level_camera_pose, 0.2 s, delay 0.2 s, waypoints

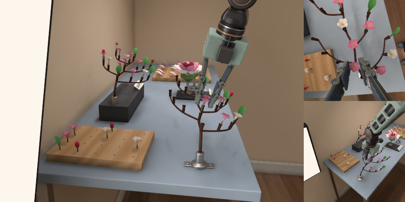R 149 236 742, -20 95 24, 96 23 -13, 25. Base. Camera 401, 0 31 95, 100 -1 0
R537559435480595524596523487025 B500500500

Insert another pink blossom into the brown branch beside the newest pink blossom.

R537562435479595523596524487023
